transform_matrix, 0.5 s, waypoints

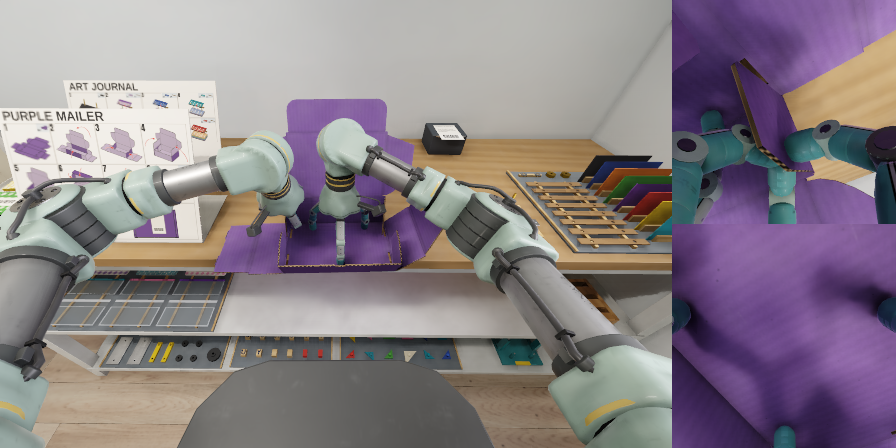R 561 -8 16, 0 0 -100, -52 86 0, 131, tips 0 -73 146, 64 37 146, -63 37 146. L 598 113 59, 51 0 -86, -1 100 0, 0, tips 0 9 133, 4 -5 132, -7 -5 132. Base. Head 0 43. Camera 106 0 475, 74 0 -68, 0 -100 0
right matrix: -0.856 -0.517 -0.002 0.561 -0.517 0.856 0.003 -0.008 0.000 0.004 -1.000 0.016; gripper: 0.131; thumb: 0.000 -0.073 0.146; index: 0.064 0.037 0.146; middle: -0.063 0.037 0.146
left matrix: -0.861 -0.007 0.509 0.598 -0.009 1.000 0.000 0.113 -0.509 -0.005 -0.861 0.059; gripper: 0.000; thumb: 0.000 0.009 0.133; index: 0.004 -0.005 0.132; middle: -0.007 -0.005 0.132
base: 0.000 0.000 0.000
head: -0.001 0.743

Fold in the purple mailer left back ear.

right matrix: -0.862 -0.506 0.001 0.562 -0.506 0.862 -0.004 -0.010 0.001 -0.004 -1.000 0.004; gripper: 0.116; thumb: 0.000 -0.074 0.147; index: 0.052 0.034 0.149; middle: -0.063 0.035 0.147
left matrix: -0.842 -0.006 0.539 0.588 -0.004 1.000 0.005 0.112 -0.539 0.002 -0.842 0.045; gripper: 0.005; thumb: 0.000 -0.005 0.121; index: -0.012 0.007 0.115; middle: 0.011 0.006 0.116
